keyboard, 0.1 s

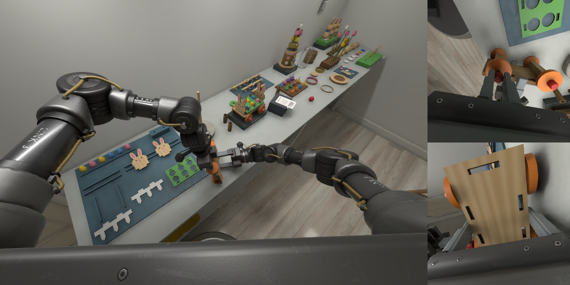R 12 676 379, -98 18 -11, 17 98 3, 99. L -16 591 316, 21 98 3, -11 -1 99, 17. Base. Camera 749, 0 81 59, 100 0 0

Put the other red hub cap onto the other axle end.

R> x10 L> d1 f3 x17
